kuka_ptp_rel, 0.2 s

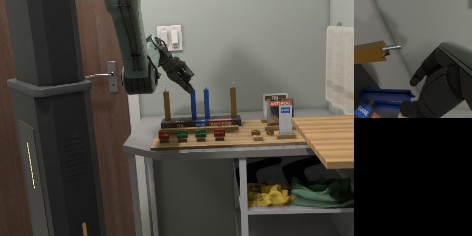R joints -53 26 83 -35 -67 -7, 592 456 171, 49 -37 -79, 65 76 5, 19, tips 19 29 148, 20 83 150, 8 52 90, -13 48 80. Torso joints 721. Base. Camera -390 -937 444, 53 82 -23, 83 -56 -7

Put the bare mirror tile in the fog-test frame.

PTP_REL {A1 -0.32, A2 0.14, A3 4.33, A4 0.74, A5 -3.88, A6 -2.41}
GRIP(19.7)
